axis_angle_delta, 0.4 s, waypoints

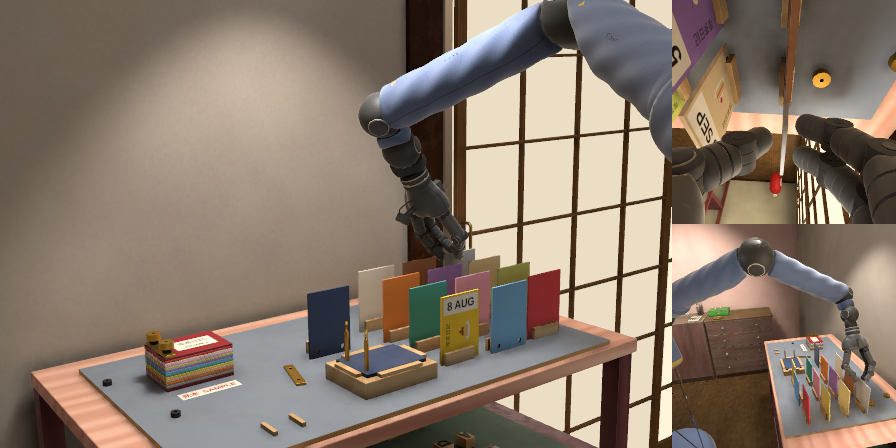R 434 -1061 145, -36 -34 -87, 70 -72 0, 18, tips 0 -21 176, 15 19 178, -15 19 178. Base. Camera 377 673 552, 17 -97 -20, -99 -17 -2

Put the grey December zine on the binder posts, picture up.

position: 0.0 0.0 -1.9; rotation: -0.11 -0.92 0.37 0.3; gripper: 0.4; thumb: 0.0 0.7 0.0; index: 0.0 -0.6 0.0; middle: 0.0 -0.8 -0.1
base: 0.0 0.0 0.0
